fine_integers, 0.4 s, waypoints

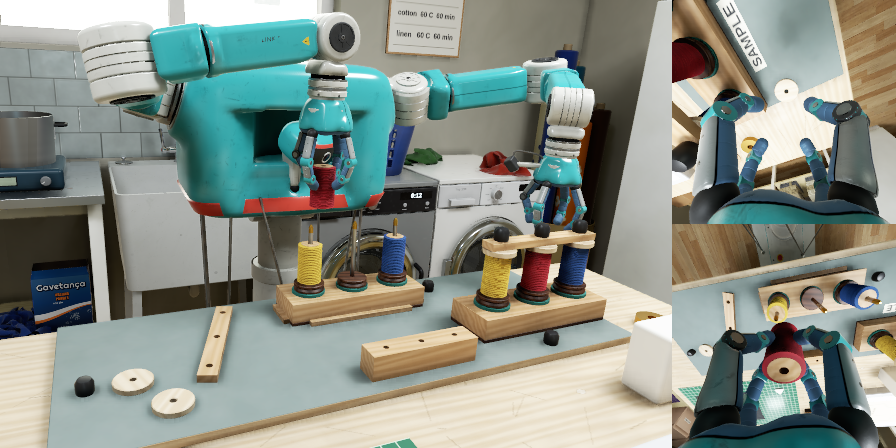R 345 -41 245, -1 -1 -100, 81 59 -1, 33, tips 0 -22 122, 23 0 123, 0 24 122, -24 0 122. L 380 410 155, -1 -1 -100, -94 -35 1, 60, tips 0 37 123, 37 0 123, 0 -36 123, -37 0 123. Base. Camera 1123 -358 422, -88 39 -28, 39 92 5
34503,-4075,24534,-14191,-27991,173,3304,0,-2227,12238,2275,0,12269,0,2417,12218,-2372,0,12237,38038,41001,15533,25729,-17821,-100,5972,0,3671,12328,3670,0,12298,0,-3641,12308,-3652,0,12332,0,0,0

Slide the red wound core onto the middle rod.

35158,2358,24003,-14195,-28000,95,1825,0,-729,11534,74,0,11167,0,317,11218,-273,0,11237,38019,40979,15546,25725,-17820,-96,5988,0,3619,12355,3649,0,12292,0,-3652,12302,-3662,0,12326,17,0,-1
